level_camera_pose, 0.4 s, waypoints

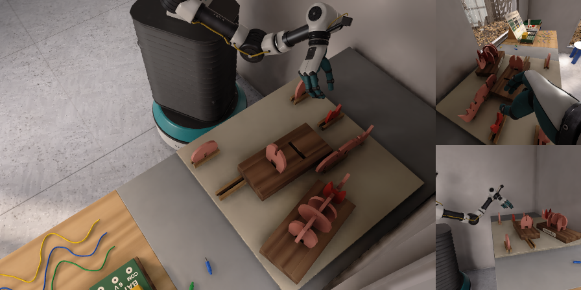R 303 832 696, 44 74 -50, -75 -1 -66, 32, tips 15 23 125, 23 70 125, 7 70 125, -10 40 66, -21 39 60. Base. Camera 1008, -3 85 52, 100 3 0
R576708424544574450425499434032t500500500i500500500m500500500r500500500l500500500 B500500500

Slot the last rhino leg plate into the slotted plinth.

R575709422544575450425500434032i500501501l500499499 B499506509
